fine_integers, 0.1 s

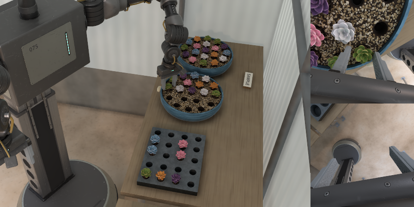R 482 -411 485, 0 0 -100, 0 -100 0, 110. L 302 495 90, 0 0 -100, -37 -93 0, 46. Base. Camera 1128 -640 1289, -45 57 -69, 77 64 2
48171,-41058,48474,31410,-12,-1,11000,30202,49518,8961,-30841,5967,24,4633,0,0,0

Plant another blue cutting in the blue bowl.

48152,-41095,48467,31412,-12,3,11000,31163,47589,11745,-30847,5969,34,4633,-3,0,-1
